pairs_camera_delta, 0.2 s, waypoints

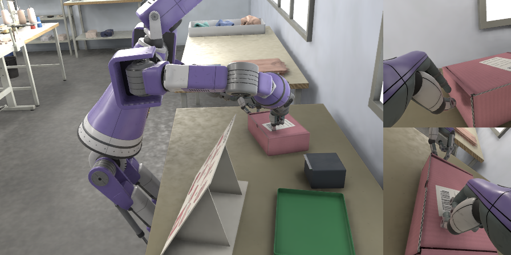R 334 15 1562, 6 89 46, 17 -46 87, 0, tips 21 55 113, 21 42 64, 6 40 64, -10 38 59. L 289 -67 1772, 48 87 -10, -86 49 11, 4, tips 15 -33 124, 16 -60 125, 6 -44 74, -10 -40 66. Base. Camera 1579, -5 -90 -43

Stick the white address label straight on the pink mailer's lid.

R: position x=+0 y=+1 z=+0 rotation rx=-0.1 ry=+0.0 rz=-0.1 thumb thumb_x=+0 thumb_y=+5 thumb_z=-4 index index_x=+0 index_y=+0 index_z=+1 middle middle_x=+0 middle_y=-1 middle_z=+0 ring ring_x=+0 ring_y=+0 ring_z=+0 | L: position x=+0 y=+0 z=+0 grip=+1 thumb thumb_x=+1 thumb_y=+0 thumb_z=+0 index index_x=-1 index_y=-1 index_z=+0 middle middle_x=+0 middle_y=+0 middle_z=-1 ring ring_x=+0 ring_y=+0 ring_z=+0 | base forward=+0 left=+0 turn_left=+0.0
